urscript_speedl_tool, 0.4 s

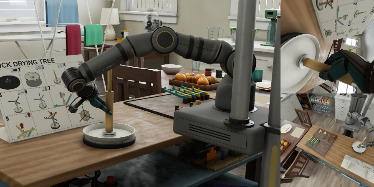R -104 387 1471, 72 67 18, -25 1 97, 24, tips 13 21 105, 17 58 105, 4 57 106. Base. Camera 495, 0 21 98, 100 -2 0

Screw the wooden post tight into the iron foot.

speedl(in_tool([0.001, 0.000, 0.001, -0.50, 0.01, -0.43]), a=5)
rq_move(151)
set_thumb([0.000, -0.017, 0.000])
set_index([0.000, 0.016, 0.001])
set_middle([0.000, 0.016, 0.001])
set_base([0.000, 0.000, 0.000])
